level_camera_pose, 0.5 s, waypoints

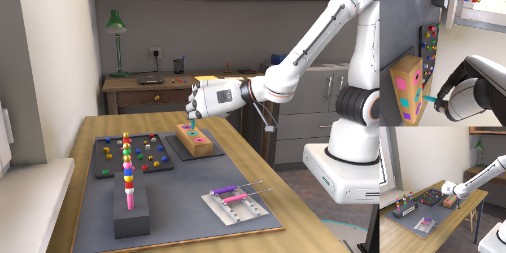R 16 307 983, -42 46 78, -90 -6 -44, 0, tips 21 55 176, 23 80 178, 9 62 95, -14 59 84, -31 58 76. Base. Camera 427, 0 33 94, 100 0 0
R504577496458546578410494456000t500500500i500500500m500500500r500500500l500500500 B500500500

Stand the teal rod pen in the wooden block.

R504582496458546578411493456000t501505498i501493498l500500499 B499500500
